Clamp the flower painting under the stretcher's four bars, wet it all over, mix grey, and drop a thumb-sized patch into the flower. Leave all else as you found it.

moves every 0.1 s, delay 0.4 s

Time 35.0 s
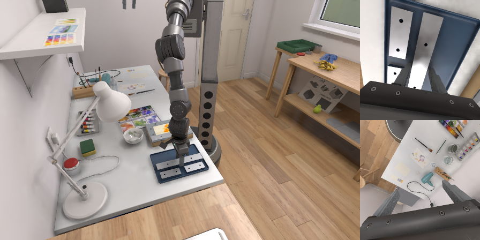C535 R415555651484599495467490406110e462460701 L498691429500600500468500595046e490566461

L501500500500500500490
L500498500500500500490
L500488500500500500490
L499475501
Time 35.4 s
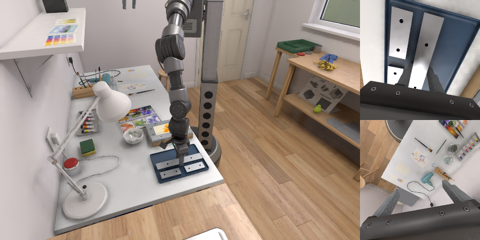C535 R414555651484599496467490406110e462460701 L498691429500600500468500595038e490566461

L497464508
L494462520
L490467535
L487476546
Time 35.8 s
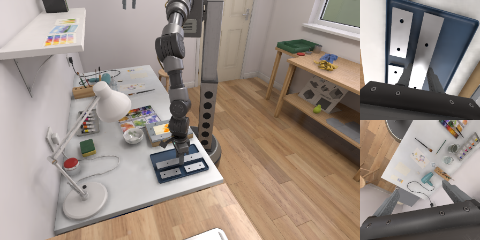C535 R414555651484599496467491406110e462460701 L499688429500600500468500595037e490564460

L485484554
L484488555
L484492555
L484495554
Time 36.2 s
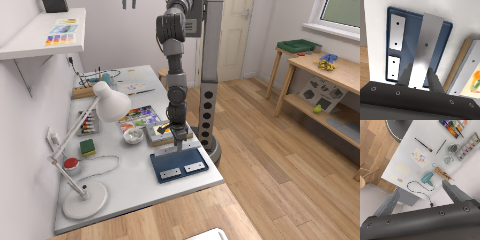C535 R415555651484599496467490406110e462460701 L496675439500600499468500595037e491546456

L483498556
L484500556
L484503557
L484507555
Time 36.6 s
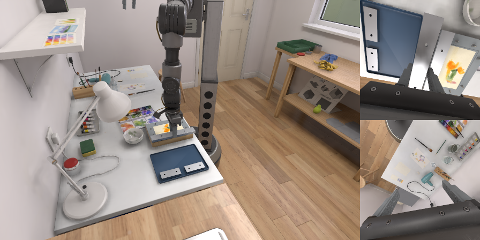C535 R414555651484599496467491406110e462460701 L490670460500600500468500595037e493538456

L484511554
L485514551e477535508
L488514540
L491512529
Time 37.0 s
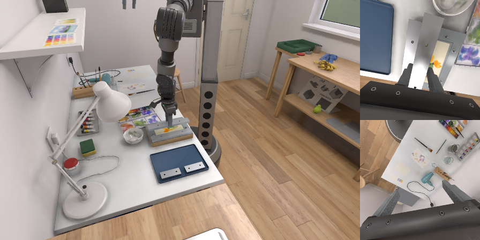C535 R415555651484599496467490406110e462460701 L484671482500600500468500595037e491542456

L497507515
hold
hold
hold
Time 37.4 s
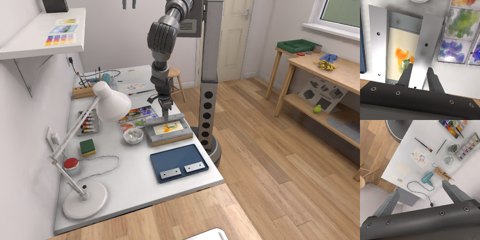C535 R414555651484599496467490406110e462460701 L478676500500600500468500595037e483555459

hold
hold
hold
L501505501500499500500
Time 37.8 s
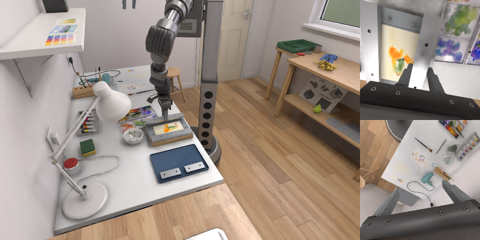C535 R415555651484599496467490406110e462460701 L478678502500600500468500595037e481558460

L501509501
L501512501
L500511499
L500510500
L500510500
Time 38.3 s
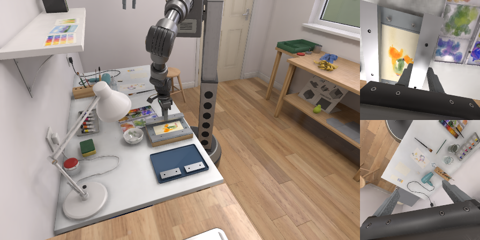C535 R414555651484599495467490406110e462460701 L477678502500600500467500594037e481559460

L501510501
L501512500
L500512500
L500511500
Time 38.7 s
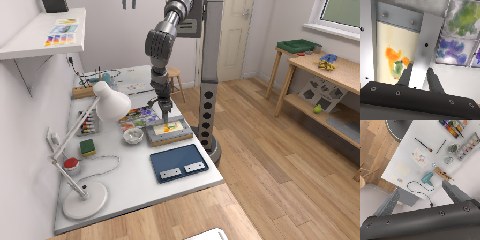C535 R414555651484599495467490406110e462460701 L478683502500600500467500594037e479562461

hold
hold
L500504500
L500499500
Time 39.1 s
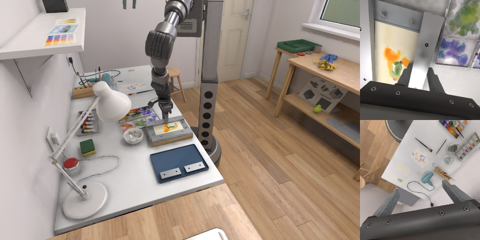C535 R415555652484599495467490406110e462460701 L478684503499600500467500594038e479563462

L500497500
hold
hold
hold
hold
